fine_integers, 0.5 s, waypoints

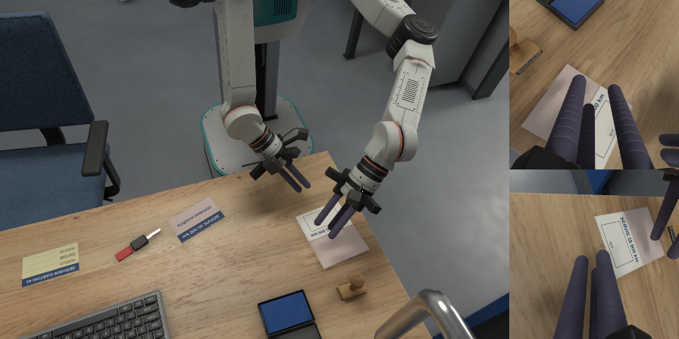R 674 -86 53, 45 53 -72, 59 43 68, 14. L 813 -79 68, 27 -61 -74, -65 -69 33, 35. Camera 1147 -361 832, -57 18 -80, 30 96 0
67440,-8578,5297,11683,24806,10674,1433,81295,-7947,6806,23916,-7918,6483,3454

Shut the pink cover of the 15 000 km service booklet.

67440,-8538,4849,11682,24808,10675,1433,81546,-8343,5610,23917,-7922,6484,3454
